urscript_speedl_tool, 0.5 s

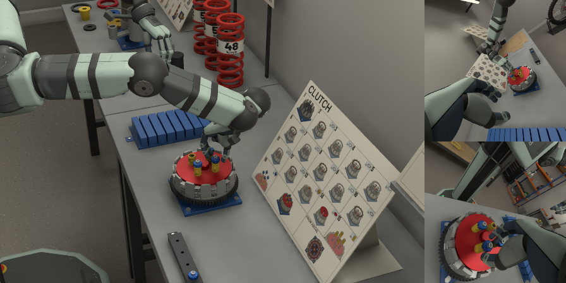R 2 927 1279, 1 100 1, -83 0 56, 28, tips 13 19 104, 20 60 105, 5 59 105, -8 34 55. L -152 801 1534, 4 97 -26, -76 20 62, 29, tips 13 -18 105, 20 -60 105, 5 -60 106, -8 -34 55. Base. Camera 1054, -1 57 82, 100 1 0

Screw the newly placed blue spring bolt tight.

speedl(in_tool([-0.003, 0.002, 0.012, 0.00, -0.01, -2.16]), a=5) # right
rq_move(188) # right
set_thumb([0.002, 0.007, 0.000]) # right
set_index([0.000, -0.010, 0.000]) # right
set_middle([0.000, -0.010, 0.000]) # right
set_ring([0.000, 0.000, 0.000]) # right
speedl(in_tool([-0.001, 0.001, 0.000, 0.00, 0.00, 0.00]), a=5) # left
rq_move(163) # left
set_thumb([0.000, 0.000, 0.000]) # left
set_index([0.000, 0.000, 0.000]) # left
set_middle([0.000, 0.000, 0.000]) # left
set_ring([0.000, 0.000, 0.000]) # left
set_base([0.000, 0.000, 0.000])
